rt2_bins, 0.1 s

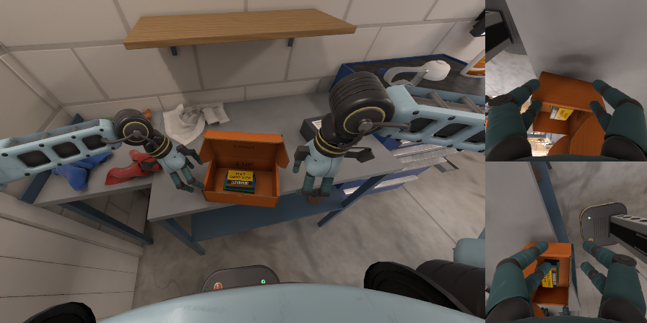R 323 -188 165, 5 1 -100, -99 17 -5, 49, tips 18 -33 131, 19 32 131, -19 31 131, -19 -32 131. L 426 113 81, -1 -40 -92, 100 7 -4, 75, tips 19 46 131, 19 -46 131, -19 -46 131, -19 46 131. Base. Head -6 52. Camera 127 -8 517, 61 -6 -79, -10 -99 0

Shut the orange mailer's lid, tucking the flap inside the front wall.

0 128 139 123 128 128 128 163 128 130 128 128 125 128 128 125 128 128 131 128 128 128 128 128 128 128 82 128 128 128 128 128 128 128 128 128 128 128 128 128 128 128 128 128
